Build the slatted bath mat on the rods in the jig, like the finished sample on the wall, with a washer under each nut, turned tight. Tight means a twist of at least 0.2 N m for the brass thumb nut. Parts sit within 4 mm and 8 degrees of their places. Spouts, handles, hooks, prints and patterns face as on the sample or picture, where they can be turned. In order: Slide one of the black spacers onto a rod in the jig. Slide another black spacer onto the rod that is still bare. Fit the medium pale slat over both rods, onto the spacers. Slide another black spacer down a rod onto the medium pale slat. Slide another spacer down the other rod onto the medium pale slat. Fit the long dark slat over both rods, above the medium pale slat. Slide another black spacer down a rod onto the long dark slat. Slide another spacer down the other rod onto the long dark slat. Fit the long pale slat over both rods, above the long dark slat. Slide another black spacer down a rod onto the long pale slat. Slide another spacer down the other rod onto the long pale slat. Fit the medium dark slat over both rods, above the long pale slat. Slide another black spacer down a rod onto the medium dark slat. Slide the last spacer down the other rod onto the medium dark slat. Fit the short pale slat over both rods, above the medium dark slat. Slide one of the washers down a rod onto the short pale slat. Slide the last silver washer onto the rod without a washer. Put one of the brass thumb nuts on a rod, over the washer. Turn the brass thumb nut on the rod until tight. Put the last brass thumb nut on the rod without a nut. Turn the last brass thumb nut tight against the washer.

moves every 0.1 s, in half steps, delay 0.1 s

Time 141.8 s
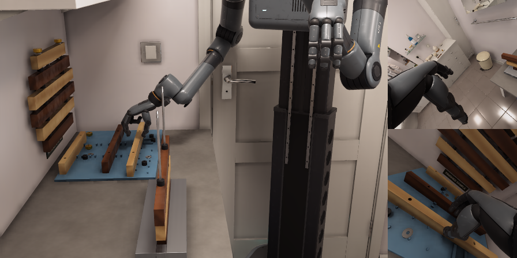C520 R446638625486599499401486496040t517518624i526575625m506575624r487540567e536553680 L568542478500600500523500597096t517513622i529394623m506393625r482393621e616564538

R500504500
hold
hold
hold
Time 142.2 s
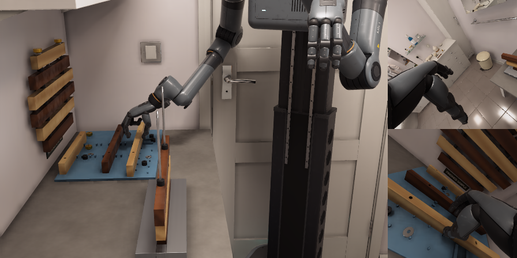C520 R446639625486599498401486496040t517518624i526575625m506575624r487540567e536553679 L568542478500600500523500597096t517513622i529394623m506393625r482393621e616564538

R500502498
R500516498502502498500
R502528500
R502532500
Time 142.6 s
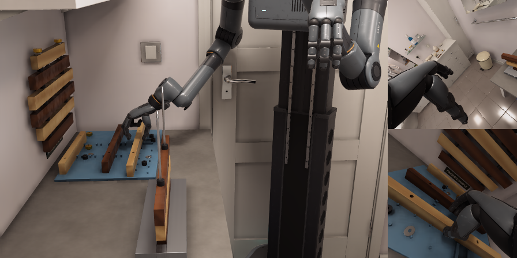C520 R446641625487599499401487497040t517518624i526575625m506575624r487540567e536554678 L568542478500600500523500597096t517513622i529394623m506393625r482393621e616564538

R500530498
R500528500
R500524500
R500514502
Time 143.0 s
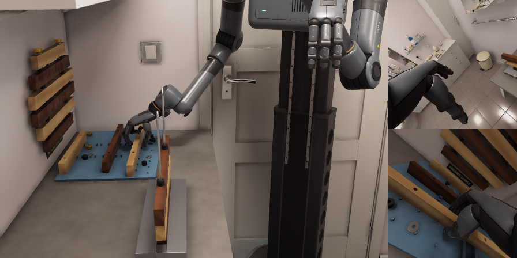C520 R446648625487599499401487497040t517518624i526575625m506575624r487540567e536557674 L568542478500600500523500597096t517513622i529394623m506393625r482393621e616564538

R500504500
hold
Rt500503500i500497500m500498500
Rt500505500i499494500m500495500
Rt500505500
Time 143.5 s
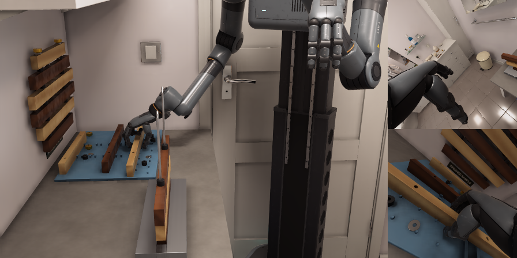C520 R446649625487599499401487497038t517519624i526573625m506574624r487540567e536558673 L568542478500600500523500597096t517513622i529394623m506393625r482393621e616564538

Rt500505500i499494500m500495500
Rt500504500i499494500m500495500
Rt500504500i499494500m500495500
Rt500505500i499494500m500495500
